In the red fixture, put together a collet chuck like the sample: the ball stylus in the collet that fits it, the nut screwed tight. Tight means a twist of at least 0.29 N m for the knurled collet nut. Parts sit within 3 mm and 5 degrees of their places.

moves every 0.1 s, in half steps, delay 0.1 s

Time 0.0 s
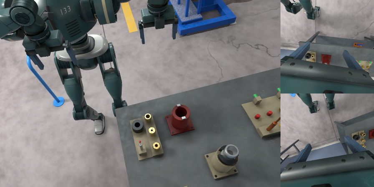C556 R418632371500600500599500513110e347602364 L507640404500600500599500513110e519589478

hold
B501502498
B503506494
B507513489
B510519483
B513524478
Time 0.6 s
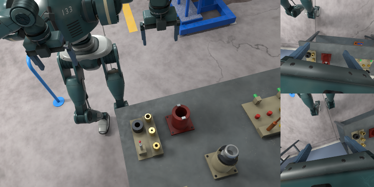C556 R420632368500600500600500510110e349602364 L511640398500600500600500510110e525589472

B515528474
B517532471
B518534469
B519534468
B518533468
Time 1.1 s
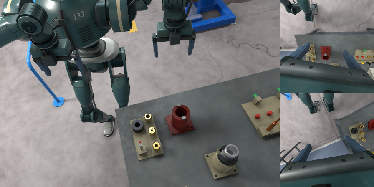C556 R428632359500600500600500499110e357602362 L522640379500600500600500499110e544589451

B517532470
B516529473
B514525476
B511520481
B508515486
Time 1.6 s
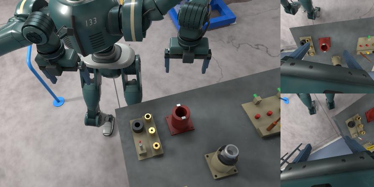C556 R434632350500600500599500490110e363602360 L529640361500600500599500490110e556589433

B504509492
hold
hold
hold
hold
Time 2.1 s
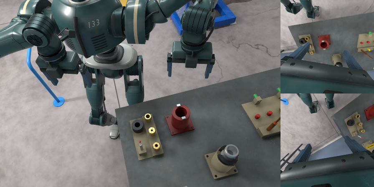C556 R435632349500600500599500488110e365602360 L530640358500600500599500488110e560589427

hold
L511502478500500500460
L522506455500500500460
L534510431500500500460
L544514412500500500464
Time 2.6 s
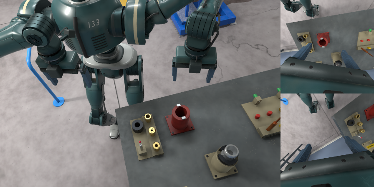C556 R435632349500600500599500488110e365602360 L533641351500600500599500488093e561590423

L548516405
L547518404e490496424
L547520404e480488422
L547522404e476490420
L547526404497498499500e473496417
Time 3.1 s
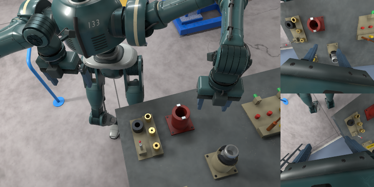C556 R435632349500600500599500488110e365602360 L547646326500600501599500488062e559590402

L548532405e468502413
L545540409
L539544419
L527544443
L514540466
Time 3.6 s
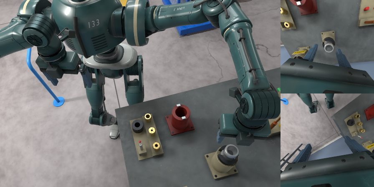C556 R435632348500600500599500488110e365602360 L559656303500600501599500489062e551592379

L504522487498500501500
L502506495
hold
hold
L498500501
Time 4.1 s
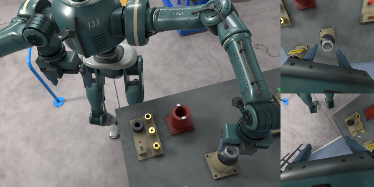C556 R435632349500600500599500488110e365602360 L560660300500600500599500489062e549595374

hold
L501508502
L502522504
L502536504
L501542502
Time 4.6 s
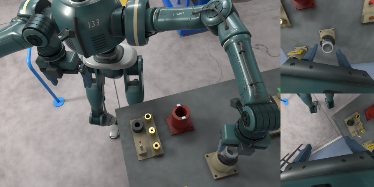C556 R435632349500600500599500488110e365602360 L560663301500600500599500489062e550596374

L500542500
L500536500
L500524500
hold
hold
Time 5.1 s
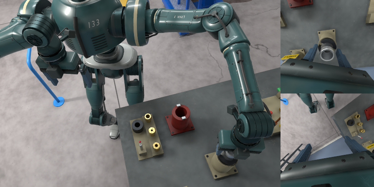C556 R435632349500600500599500488110e365602360 L560672301500600500599500489062e551599373

hold
hold
L500500500500500500466
hold
hold
hold
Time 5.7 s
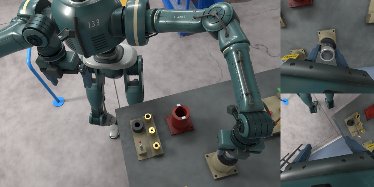C556 R435632349500600500599500488110e365602360 L560672301500600500599500489046e551599373

hold
hold
L499496498500500500500
L499476498
L500450500500504500500
L497414499499516498500
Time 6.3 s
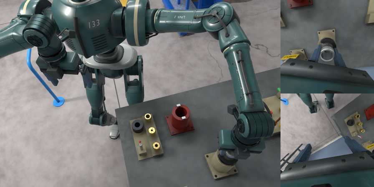C556 R435632348500600500599500488110e365602360 L560671301500600501599500489040e551599373

L496388500499528498500
L497398499497530499500
L496428505498524501500
L484452522500522500500e504478525
L468462542500524500500e516478544
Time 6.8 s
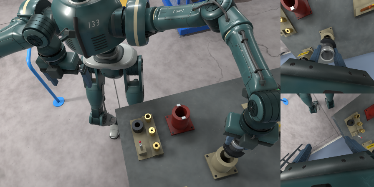C556 R435632348500600500599500488110e365602360 L560650301500600501594500467040e549593375

L451470562500530500500e528486562
L441476573500536500500e534496570
L438480580500538500500e534504570
L439482579500536500500e532514562
L438486580500538500500e529522557
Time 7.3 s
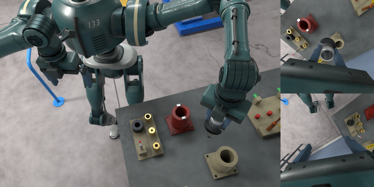C556 R435632348500600500599500488110e365602360 L546645319501600500580499439040e557591391

L437490578500538500500e526524550
L437494578501536502500e524530542
L440496576501534502500e523534535
L453500561500528500500e516530523
L466502543500522500500e511524512
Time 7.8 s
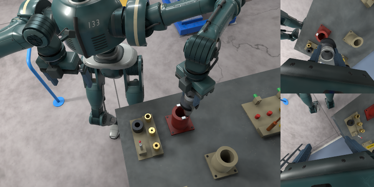C556 R435632348500600500599500488110e365602360 L529645339500600500555500416040e564599404

L482500523e505512506
L495494507500504500500e501502502
L500492500e498494501
Le498494501
hold
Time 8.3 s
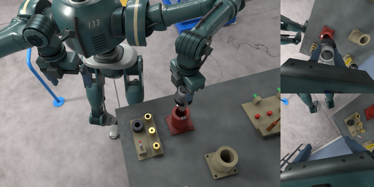C556 R435632348500600500599500488110e365602360 L526647343501600500548499413040e566603406

hold
L499512503
L498534505501500502500
L498552505
L499558503503502501500e509538495
L499558503e506528499
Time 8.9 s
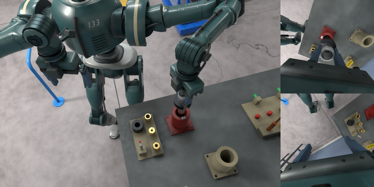C556 R435632348500600500599500488110e364602360 L526655343500600500548500413040e568609405

L499554503e504516503
L499540503e501506502
L499524503
L499516503
L499512503
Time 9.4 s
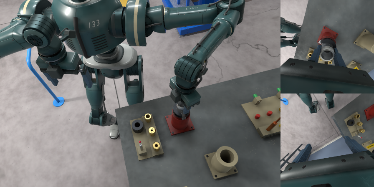C556 R435632348500600500599500488110e365602360 L526670343500600501548501412040e569614405

L498504501
hold
hold
L498502501500500500516
hold
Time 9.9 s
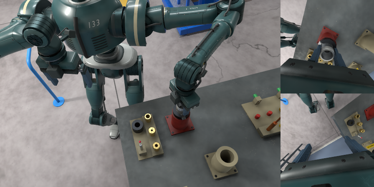C556 R435632349500600500599500488110e365602360 L526672344500600501548501412040e569614405

L498500501
L501496502
L501478502
L500458500
L496450497e497490495
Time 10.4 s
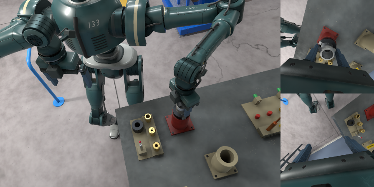C556 R435632349500600500599500488110e365602360 L526669344500600501548500412056e568614405

L494452492500498500500e494480489
L484468481500492500500
L474488471500488500500
L468498465500488500500
L459508456500486500500
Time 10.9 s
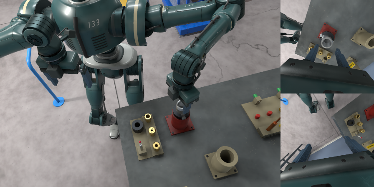C556 R435632349500600500599500488110e365602360 L523660340500600501552500415056e566605401

L446526440501478502500
L437546431499472503500
L437562431498472501500
L446572440498472501500
L454584450498472501500
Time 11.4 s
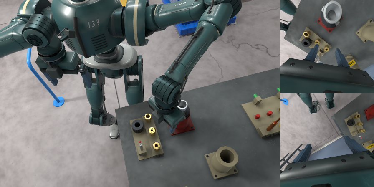C556 R435632348500600500599500488110e365602360 L508669324500600501568501427056e550589380

L466582461496476502500
L484566477496484502500
L495542491498490501500
L501520497
hold
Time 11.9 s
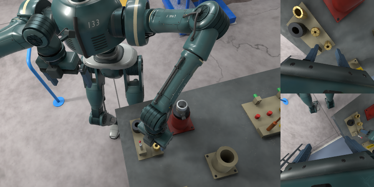C556 R435632349500600500599500488110e365602360 L500688316500600501581501441056e540593365

hold
L504510498499500498490
L504524498
L502528499499502498500
L502524499
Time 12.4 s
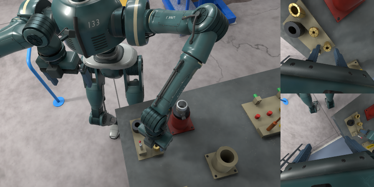C556 R435632349500600500599500488110e365602360 L501692315501600500581500441046e539594363

L500516500
hold
hold
hold
L500498500500500500473
hold
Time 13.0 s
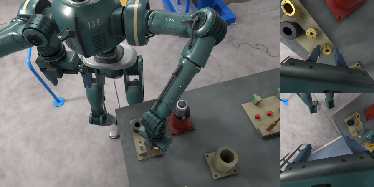C556 R435632349500600500599500488110e365602360 L501694315501600500580499440046e539595362

L500500500
hold
hold
hold
L502488499
L502468499
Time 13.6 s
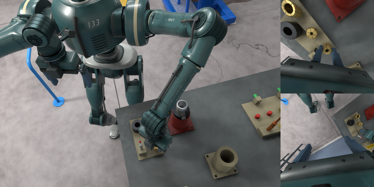C556 R435632349500600500599500488110e365602360 L501694315501600500580499440030e539595363

L504440503
L508418512500504500500
L516406521500508500500
L527404531500508500500
L537408541500508500500
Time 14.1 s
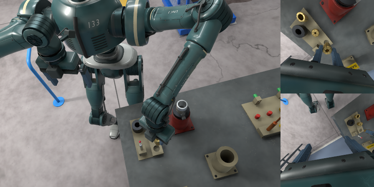C556 R435632349500600500599500488110e365602360 L503677317501600500578499438030e544589371

L545414551500510500500
L551422559501510497500
L556432561501510497500
L561444565502508499500
L560462568502508499500
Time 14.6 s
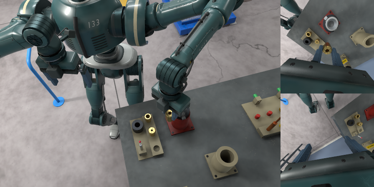C556 R435632349500600500599500488110e364602360 L517653333501600499572499431030e561595398

L549486556502506499500
L531512534502504499500e527568526
L515520515e513538511
L504512507e506520503
Le503506501
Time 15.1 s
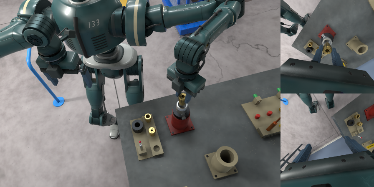C556 R435632349500600500599500488110e365602360 L526653343500600500569499428030e567609405

hold
hold
L500516500
L502532499501500502500
L501538497e504514503
